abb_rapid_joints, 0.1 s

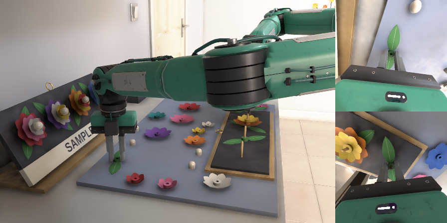R joints 86 48 -99 128 -99 82 -133, 433 -171 62, 0 1 -100, 57 -82 -1, 18. L joints 84 28 -95 61 89 -81 -42, 750 239 28, -1 1 -100, -97 -25 0, 18. Torso joints 584. Base. Camera 390 943 418, 28 -90 -33, -96 -29 -2
T_ROB_R: MoveAbsJ [86.4,47.6,-98.7,128.1,-99.2,82.1,-133.4], vmax, fine, tool0;
T_ROB_R: g_MoveTo 18.1;
T_ROB_L: MoveAbsJ [83.6,27.8,-94.9,60.5,88.6,-80.8,-42.3], vmax, fine, tool0;
T_ROB_L: g_MoveTo 18.1;
Set_torso [583.9];
Set_base [0.0,0.0,0.0];

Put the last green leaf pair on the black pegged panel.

T_ROB_R: MoveAbsJ [85.9,47.4,-99.0,127.9,-99.7,81.9,-133.2], vmax, fine, tool0;
T_ROB_R: g_MoveTo 14.1;
T_ROB_L: MoveAbsJ [83.6,27.8,-95.0,60.5,88.6,-80.8,-42.4], vmax, fine, tool0;
T_ROB_L: g_MoveTo 14.3;
Set_base [0.0,-0.1,0.0];
